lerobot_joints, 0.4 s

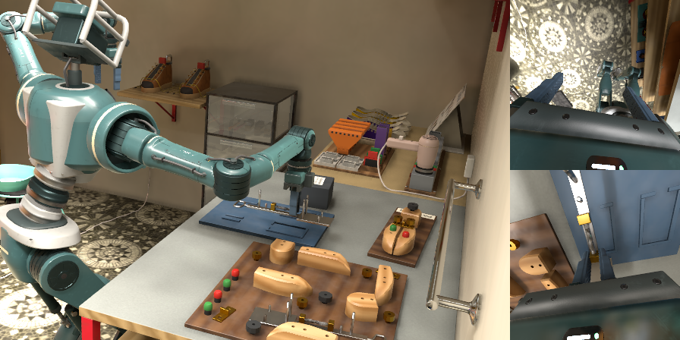R joints 64 74 -55 90 -98 100 -103, 438 -477 88, -1 -2 -100, 90 44 -2, 16. L joints 0 127 32 117 -43 96 -139, 301 288 316, 0 0 -100, 0 -100 0, 110. Torso joints 311. Base. Camera -756 -1481 728, 68 66 -32, 72 -69 7
{"right_j1.pos": 63.6, "right_j2.pos": 73.9, "right_j3.pos": -55.1, "right_j4.pos": 90.0, "right_j5.pos": -98.1, "right_j6.pos": 100.0, "right_j7.pos": -103.2, "right_grip.pos": 14, "left_j1.pos": 0.1, "left_j2.pos": 126.6, "left_j3.pos": 31.8, "left_j4.pos": 117.4, "left_j5.pos": -43.3, "left_j6.pos": 95.8, "left_j7.pos": -139.3, "left_grip.pos": 100, "t1.pos": 310.8, "forward.pos": 0.0, "left.pos": 0.0, "turn_left.pos": 0.0}

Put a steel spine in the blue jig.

{"right_j1.pos": 68.5, "right_j2.pos": 56.4, "right_j3.pos": -57.1, "right_j4.pos": 84.2, "right_j5.pos": -104.1, "right_j6.pos": 104.0, "right_j7.pos": -93.3, "right_grip.pos": 6, "left_j1.pos": 0.2, "left_j2.pos": 126.5, "left_j3.pos": 31.7, "left_j4.pos": 117.5, "left_j5.pos": -43.3, "left_j6.pos": 95.9, "left_j7.pos": -139.3, "left_grip.pos": 100, "t1.pos": 311.0, "forward.pos": 0.0, "left.pos": 0.0, "turn_left.pos": 0.0}
